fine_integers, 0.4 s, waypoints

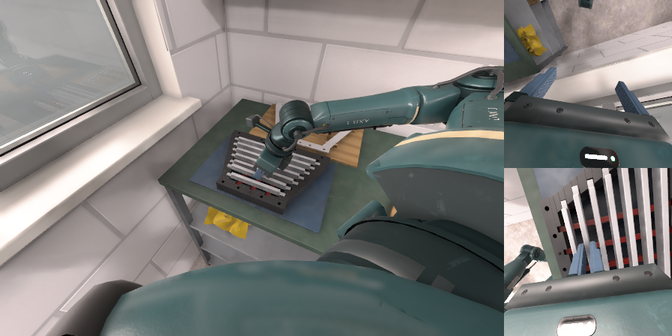R 383 -273 57, 31 17 -94, 49 -87 1, 9. L 399 213 311, 0 0 -100, 0 100 0, 110. Base. Head -35 47. Camera 95 -46 471, 56 -39 -73, -57 -82 0
38283,-27338,5679,-29122,-7645,-5330,887,39851,21344,31085,12,-31406,20,11000,0,0,0,-6115,8201

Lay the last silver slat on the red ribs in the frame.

38138,-27428,6289,-29153,-7593,-5172,0,39824,21333,31147,6,-31414,17,11000,-29,-17,-8,-6109,8201
